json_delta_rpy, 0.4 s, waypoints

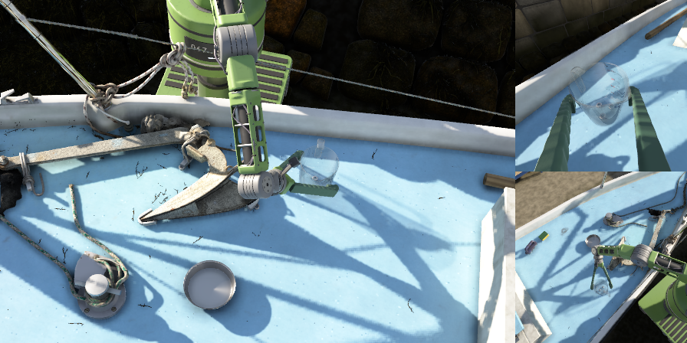R 556 454 79, -63 49 -60, 61 79 -1, 138. Camera 1634 431 1747, -53 -8 -85, -22 97 5

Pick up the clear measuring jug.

{"arm": {"position": {"x": -0.4, "y": 0.3, "z": -2.2}, "rotation": {"roll": 0.1, "pitch": -0.1, "yaw": -0.2}, "grip": 0.71}}
